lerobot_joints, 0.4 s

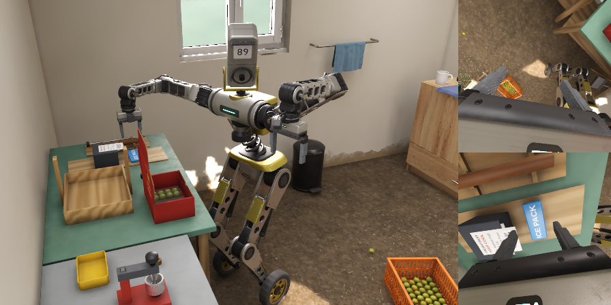R joints 118 88 -110 109 -87 97 -47, 354 -435 122, 0 0 -100, -93 37 0, 73. L joints 13 129 -7 92 129 -96 -2, 311 482 310, 0 0 -100, 0 -100 0, 110. Torso joints 353. Base. Camera 1307 1242 909, -62 -65 -43, -72 70 -1
{"right_j1.pos": 118.0, "right_j2.pos": 87.8, "right_j3.pos": -110.3, "right_j4.pos": 108.9, "right_j5.pos": -86.7, "right_j6.pos": 96.8, "right_j7.pos": -47.4, "right_grip.pos": 66, "left_j1.pos": 13.0, "left_j2.pos": 129.3, "left_j3.pos": -6.6, "left_j4.pos": 92.2, "left_j5.pos": 128.8, "left_j6.pos": -96.5, "left_j7.pos": -2.5, "left_grip.pos": 100, "t1.pos": 353.2, "forward.pos": 0.0, "left.pos": 0.0, "turn_left.pos": 0.0}

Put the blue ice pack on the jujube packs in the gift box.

{"right_j1.pos": 114.1, "right_j2.pos": 91.3, "right_j3.pos": -112.0, "right_j4.pos": 107.6, "right_j5.pos": -90.0, "right_j6.pos": 92.1, "right_j7.pos": -51.9, "right_grip.pos": 66, "left_j1.pos": 13.0, "left_j2.pos": 129.4, "left_j3.pos": -6.5, "left_j4.pos": 92.2, "left_j5.pos": 128.8, "left_j6.pos": -96.5, "left_j7.pos": -2.5, "left_grip.pos": 100, "t1.pos": 353.2, "forward.pos": 0.0, "left.pos": 0.1, "turn_left.pos": 0.0}
